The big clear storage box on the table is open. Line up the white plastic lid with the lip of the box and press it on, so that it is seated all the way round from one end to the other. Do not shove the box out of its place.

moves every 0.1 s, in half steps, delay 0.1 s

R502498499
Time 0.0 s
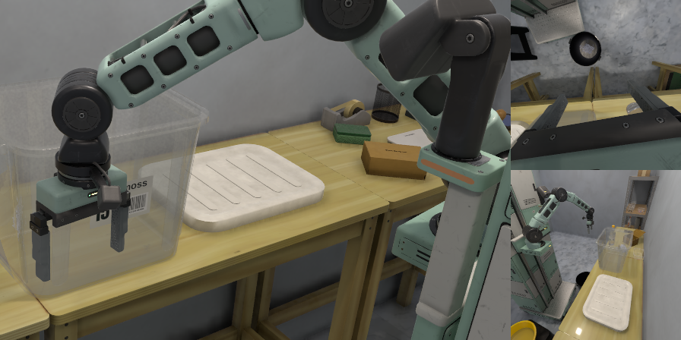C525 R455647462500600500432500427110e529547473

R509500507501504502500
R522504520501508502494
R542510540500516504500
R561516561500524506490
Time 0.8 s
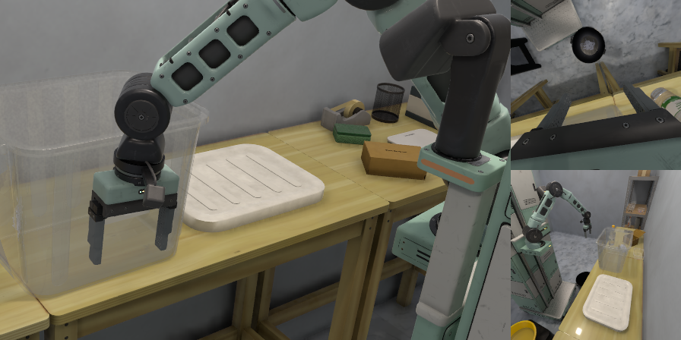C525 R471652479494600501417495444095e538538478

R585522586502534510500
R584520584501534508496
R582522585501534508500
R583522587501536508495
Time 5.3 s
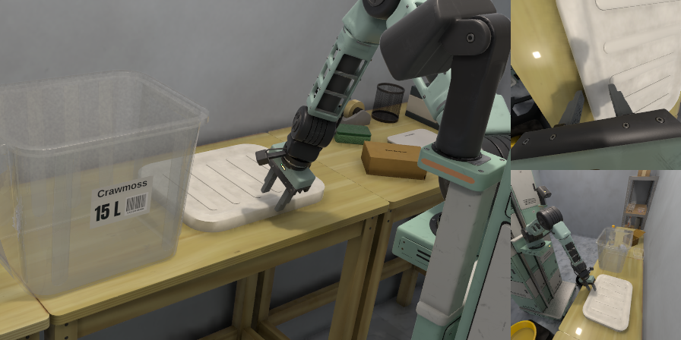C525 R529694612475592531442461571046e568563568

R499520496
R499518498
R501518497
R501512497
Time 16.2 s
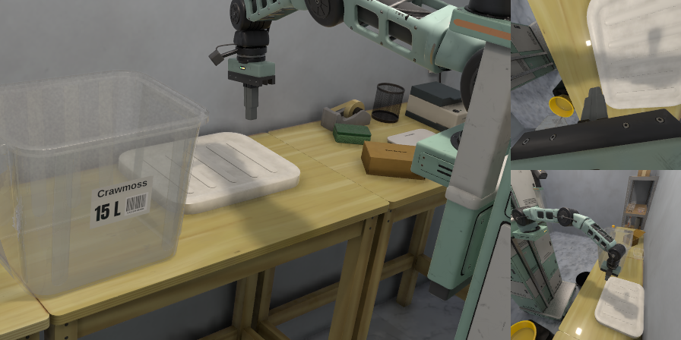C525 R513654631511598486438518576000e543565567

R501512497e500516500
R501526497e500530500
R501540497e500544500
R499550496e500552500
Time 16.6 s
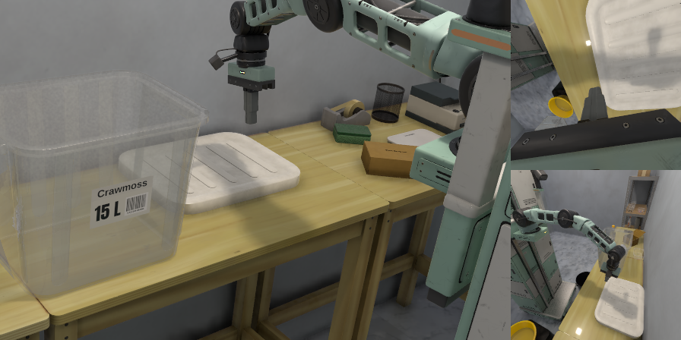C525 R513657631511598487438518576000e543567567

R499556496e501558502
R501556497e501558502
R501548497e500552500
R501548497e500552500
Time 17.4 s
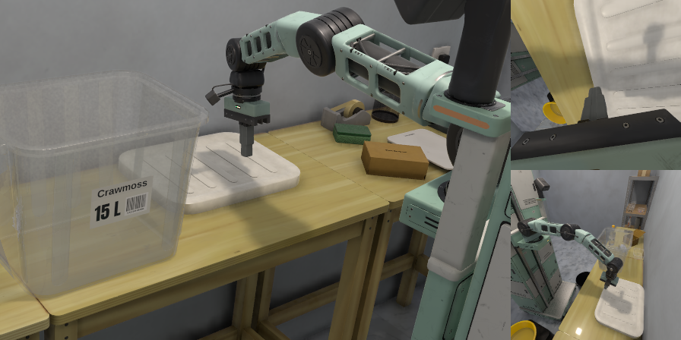C525 R513678631511598487438518576000e543588568

R501546497e500552500
R501542497e500548500
R501534497e500542500
R499518498
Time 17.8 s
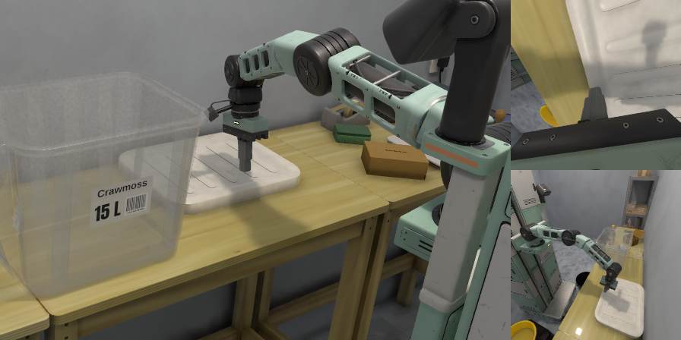C525 R513687631511598486438518576000e543597567

hold
hold
hold
hold
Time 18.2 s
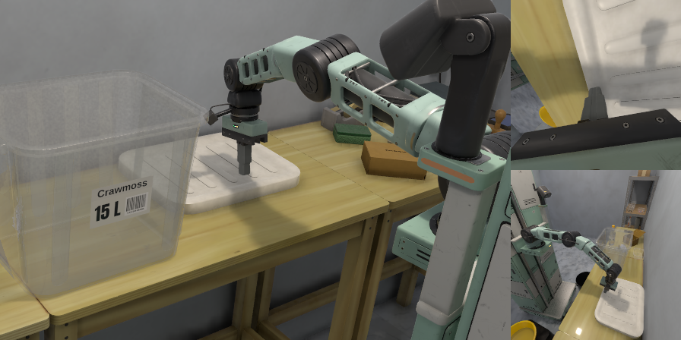C525 R513688631511598487438518576000e543600567

hold
R500502496509500507540
R502504495519500516540
R504504492530500523540
R505504492534502528540
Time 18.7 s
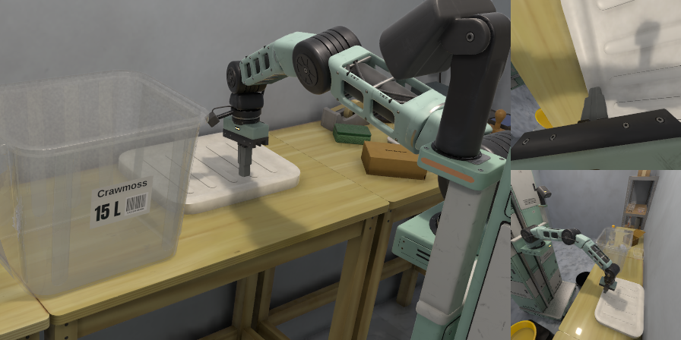C525 R513689631507599492437511577000e542593566

R503504490537502531539
R505504492537500531500
R505506492536500527500
R506506493532500524500
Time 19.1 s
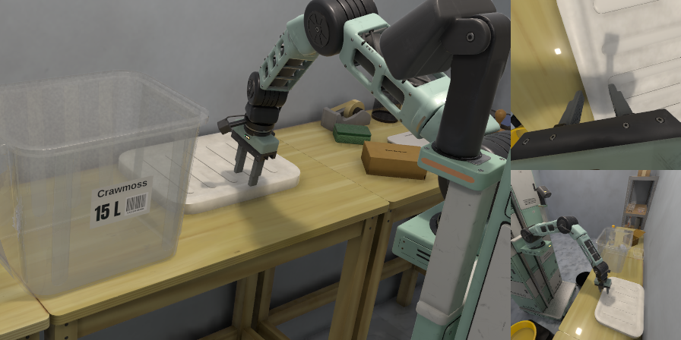C525 R514691629488598515438481576046e545575562

R502510495521502518500
R503516497512500510500
R501522497
R501524497503500501500
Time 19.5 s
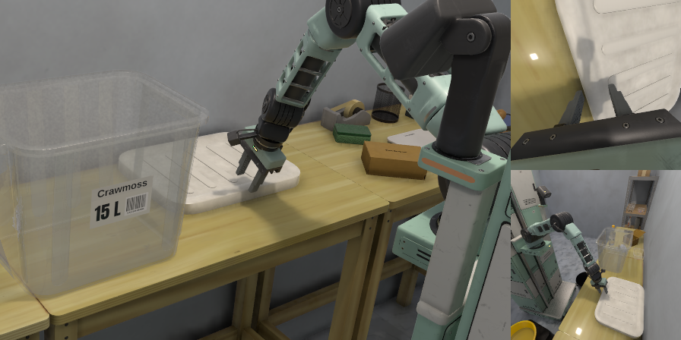C525 R514693628476592530442461572046e554571566

R499524498
R499522498
R502522499
R501518497
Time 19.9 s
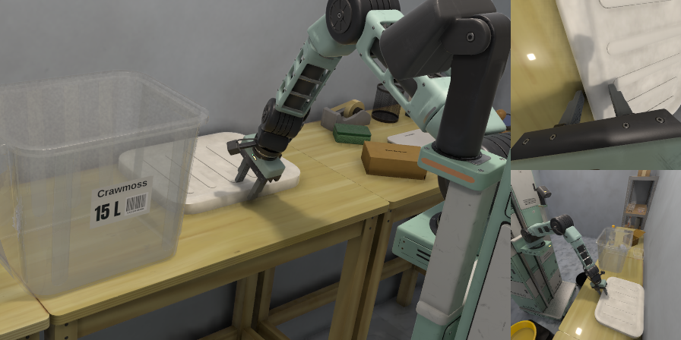C525 R514698629475592531442461572046e554575568

R501512497
hold
hold
R503504497497500497495
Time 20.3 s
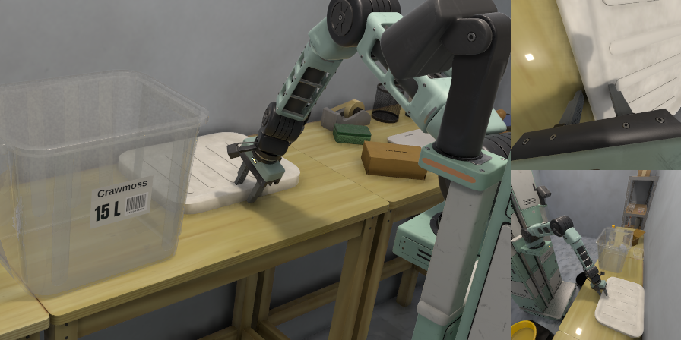C525 R514699629475591532443459571046e555575568

R503498497497500497460
R503496497497500499460
R503496497497500499460
R500498496499500498460
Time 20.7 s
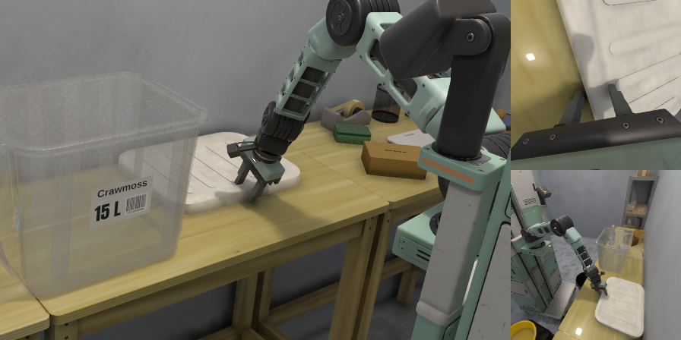C525 R514699629475592531443460571044e554575568

R499502498499500498490
R499504496500500500490
R501502497501500502490
R513500489
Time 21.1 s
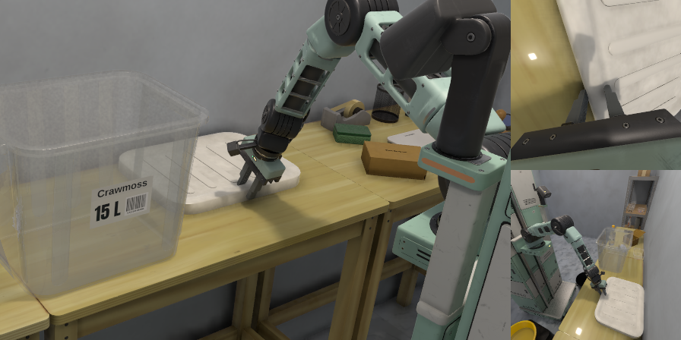C525 R515698629476592530442462572030e553575567

R528498477
R550498462
R567498452
R583500442
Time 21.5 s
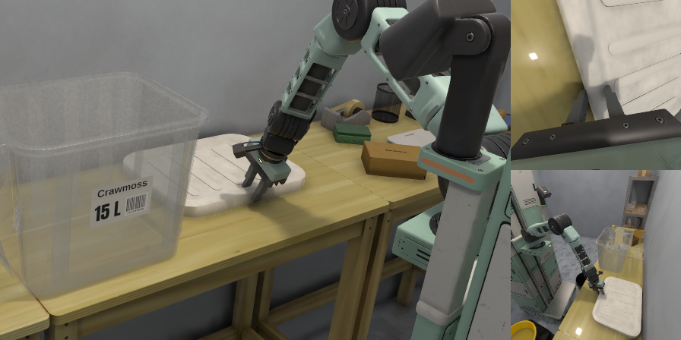C525 R519698625476592530442461572030e558572568

R591502434
R594502431
R598502430
R598504430500498500500
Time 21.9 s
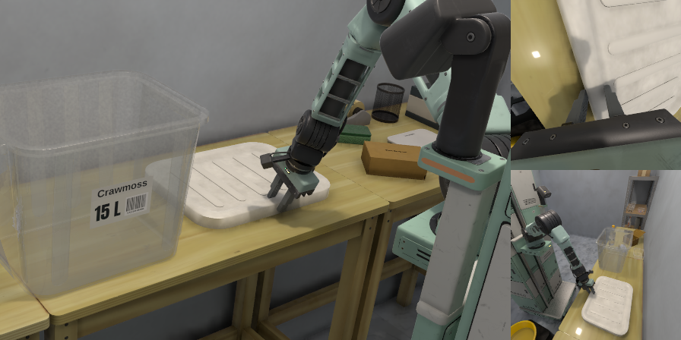C525 R535697614475592531442461572030e574565571

R596504431
R596504431
R594506431
R586506438
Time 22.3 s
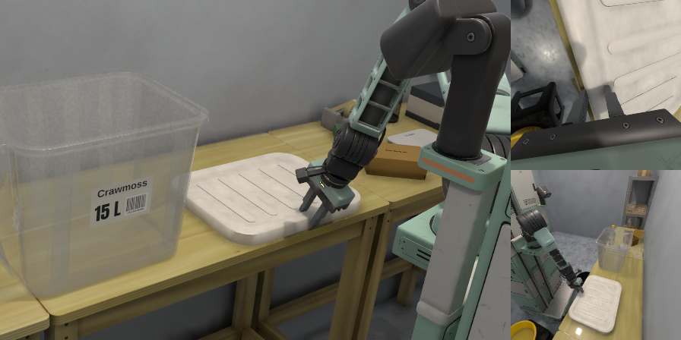C525 R552697602475592531441460571030e592562573

R577506442
R558506455
R538508471499500498479
R497498499500500500500
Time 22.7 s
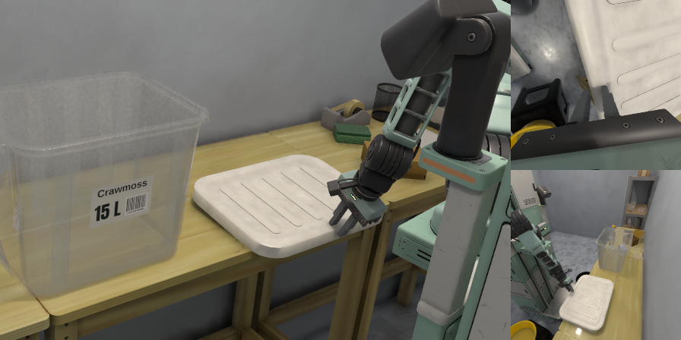C525 R566697592474591531442459570021e607562573

hold
R484496508
hold
hold
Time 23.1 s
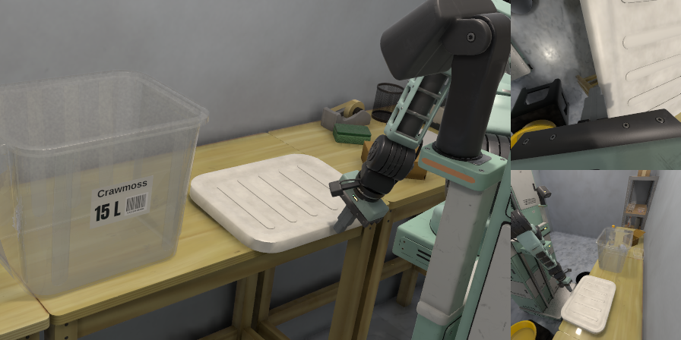C525 R566697592474591531442459570000e607562573

hold
hold
R501488497499502498500
R501478497497504497540
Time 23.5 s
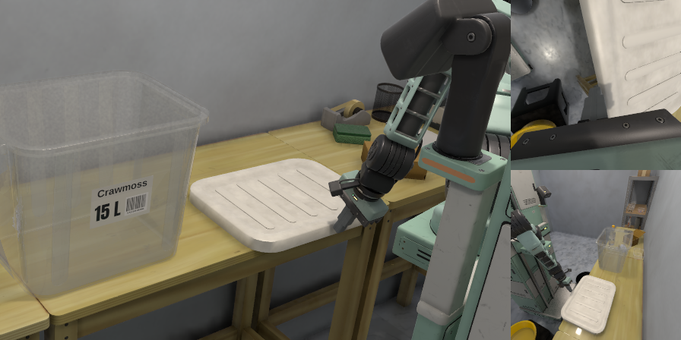C525 R566697592474591531442459571000e607562573

R500480496499504498540
R499490496500502500540
R499498498500502500540
R500498500500500500531
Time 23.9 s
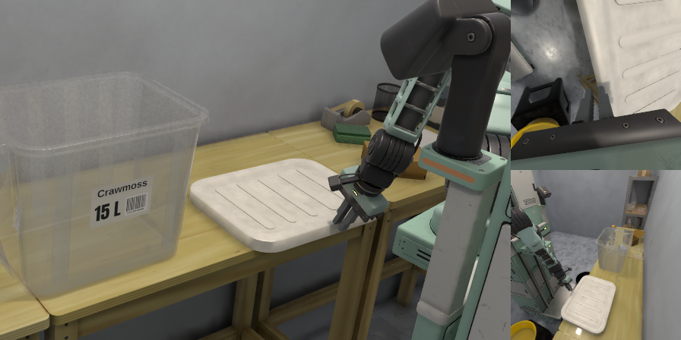C525 R566694592476592531443461572038e605559571

hold
R499498498
R486502507
R475508518
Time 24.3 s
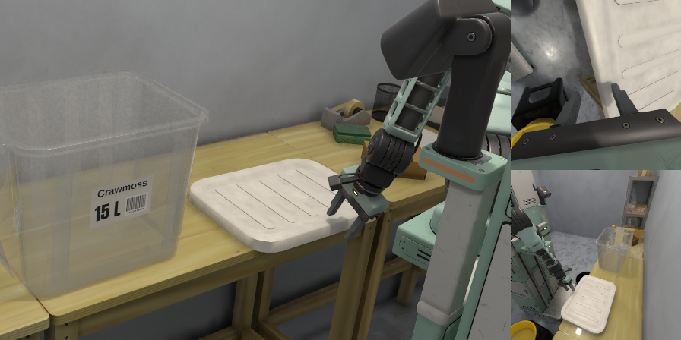C525 R566694592476592531443461572056e605559571

R472516521
R478518515
R491518503
R502514493
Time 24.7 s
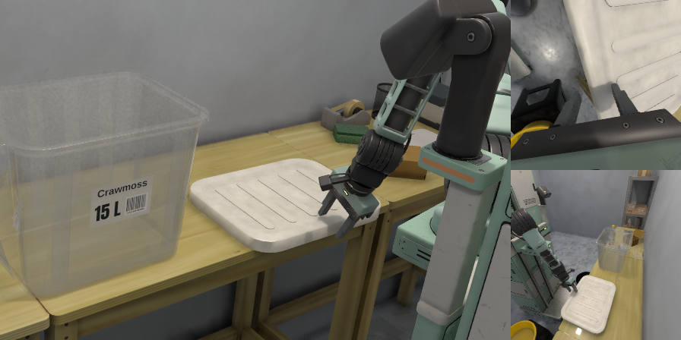C525 R561697596476592531443461572056e600561573

R513510483
R516504475
R519498472
R521498471
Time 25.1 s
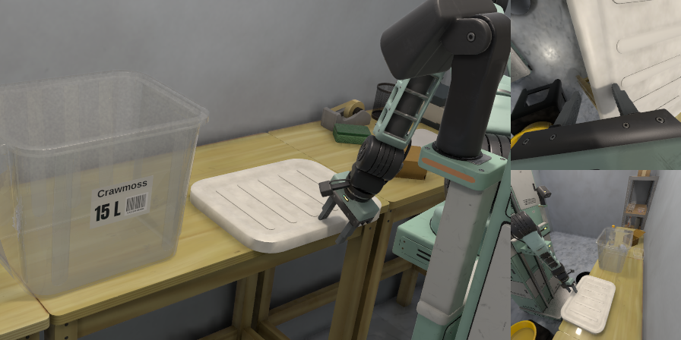C525 R563699594476592531443461572056e602564574

R521498471
R520498473
R520500473
R517500477
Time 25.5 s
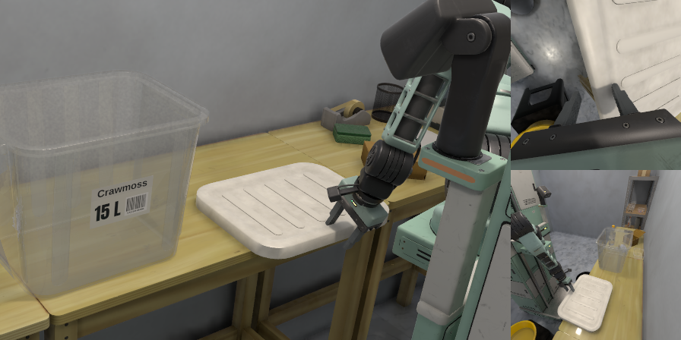C525 R566699589475592531443461572056e606564574

R511500483
R505498492
hold
hold
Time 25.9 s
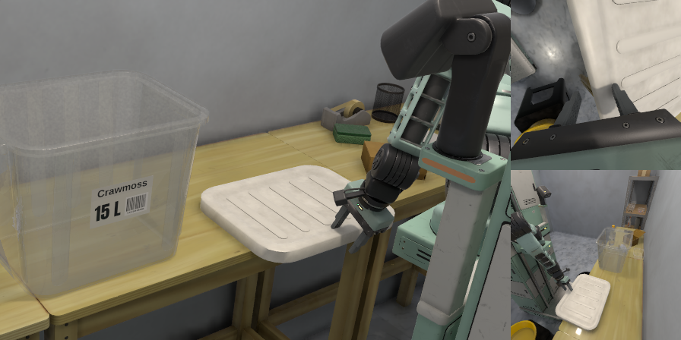C525 R569699586475592531443460572056e608564574

hold
R498496501509500507506
R495494504521500516510
R496492506529500521500
R494492507532500524500
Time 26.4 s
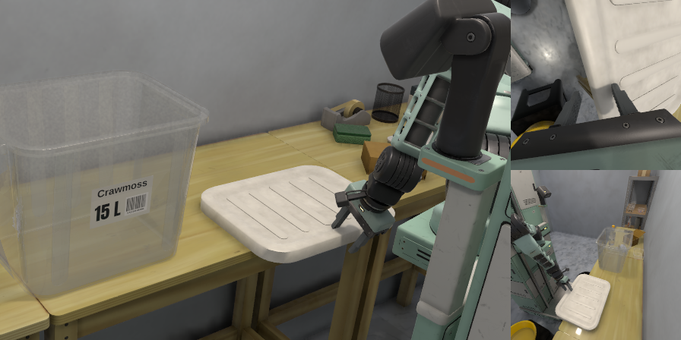C525 R569699587472589536445454570056e613566575

R495496504533500526500
R496498501534500528500
R496498500534500528500
R497498499534500528500
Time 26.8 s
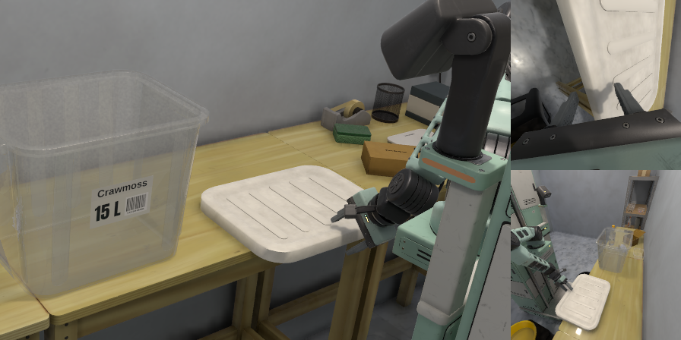C525 R567698588457571555456430556066e632585577

R499500498534500528500
R500500500536500527500
R499500498535500525500
R499498496533500526500
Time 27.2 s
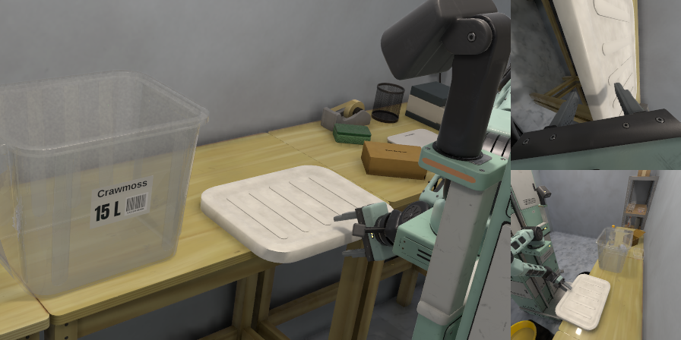C525 R567698588447551568468414540066e642600576

R499498498533500526500
R499498498534500528500
R499500498533498526500
R500498496533498526500
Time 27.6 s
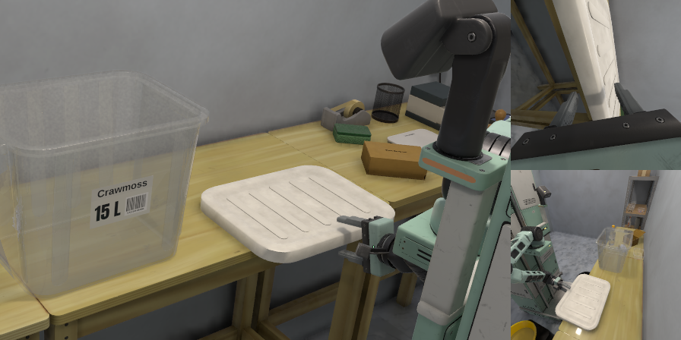C525 R567698588440526576484403520066e649618572

R499498496535500525500
R499498498534500528496
R499498498534500528500
R498496501533500526491
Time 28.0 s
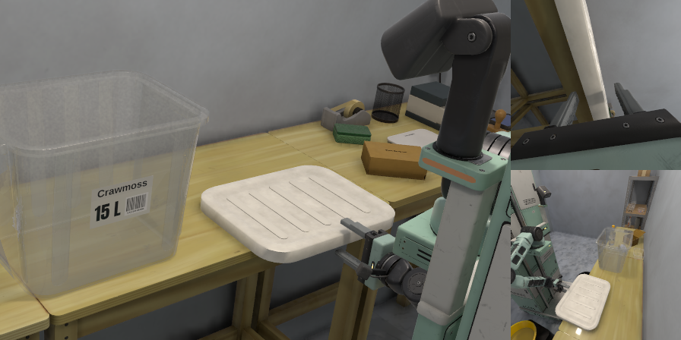C525 R567698588438497579502400498066e651634567

R493494505532500524500
R486490514529500521492
R479486523518500515500
R473482531509500507496
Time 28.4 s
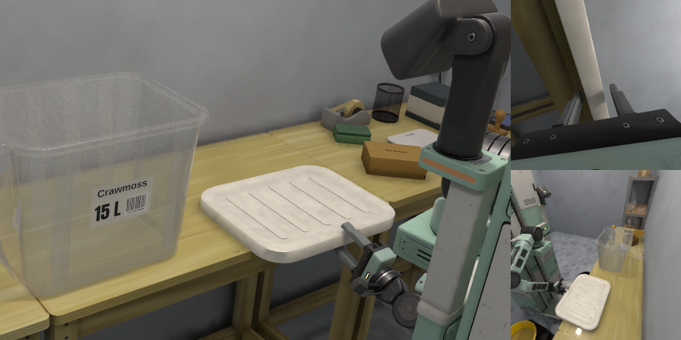C525 R566698590440471575518404477050e648646564

R473482531
R478486527
R487490516
R493496505
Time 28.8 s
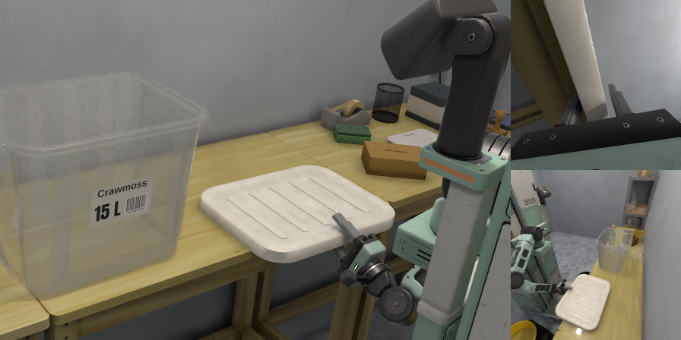C525 R561695596441466574521406473046e645646567

hold
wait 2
R501498497500500500460
R501498497500500500460
R501498497500500500460
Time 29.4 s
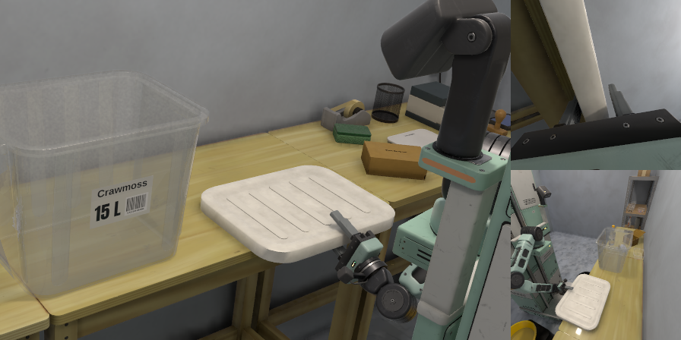C525 R561694596441466574521406474046e644646567

R499498498
R499498498500500500463
hold
R499492498497500499500
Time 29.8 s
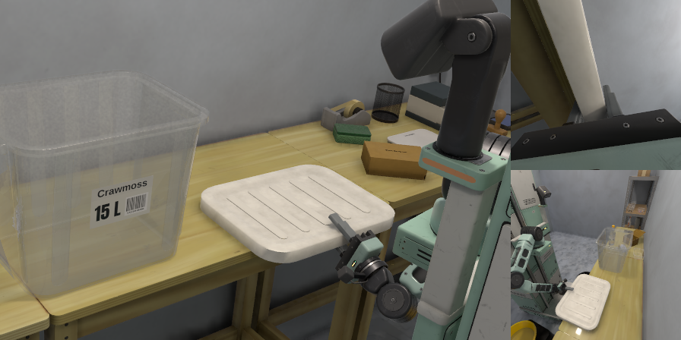C525 R561694597441467574521406474028e644646567

R497482499494500496500
R496466501491500493500
R495452504485500488500
R494440507485500488500
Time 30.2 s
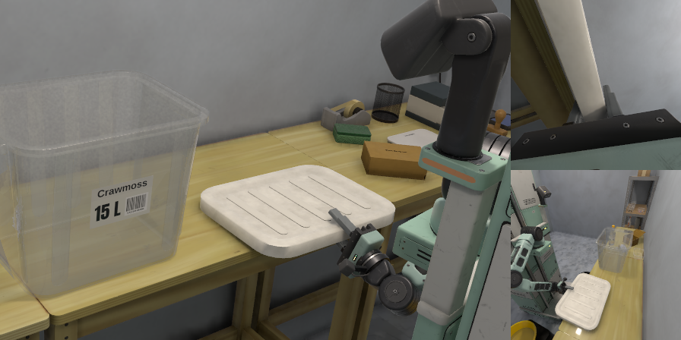C525 R560691597440473575517404478028e645642568

R494438507488500490500e519426510
R494444502493500494500
R497454499
R499468498
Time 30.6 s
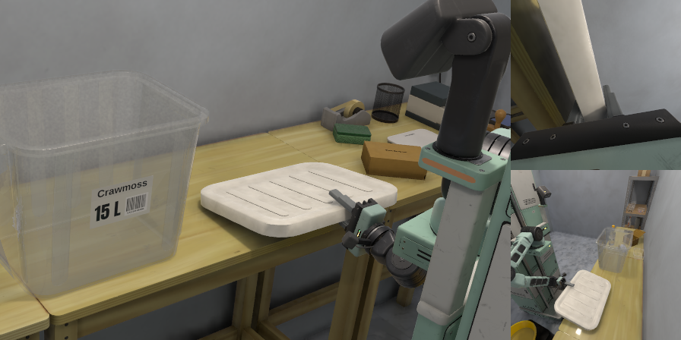C525 R559681598439485578509401488028e649627570

hold
R499490498
hold
hold
R496482500
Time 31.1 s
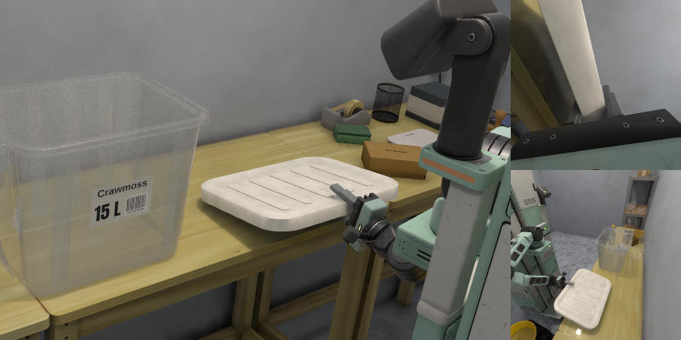C525 R559678598439484577510401487028e650624571

R490466502
R480442503
R474426503
R468404505506498504500
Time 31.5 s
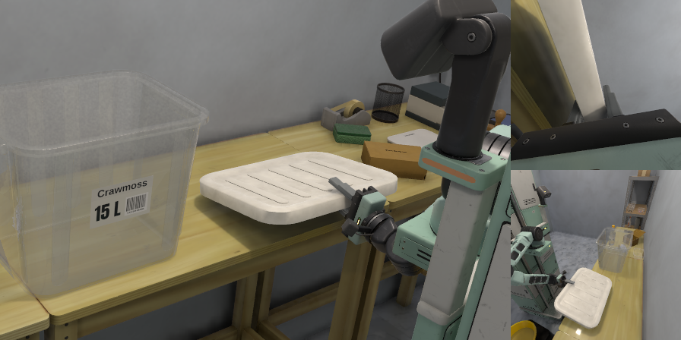C525 R558673599439484578510401487028e649621571

R465392509
R460380508
R459376509
R458376507
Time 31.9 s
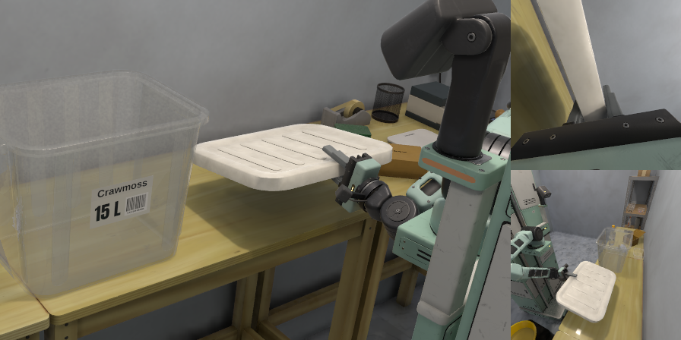C525 R551654601439484577510401487028e647606573

R459378509506498504500
R459378509
R459376509
R458376507
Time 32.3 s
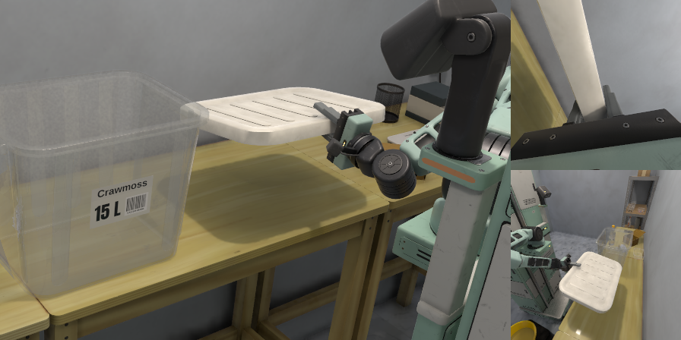C525 R543632603438483577511401487028e643587572

R452378503
R443386491506498504500
R429398475
R417418454
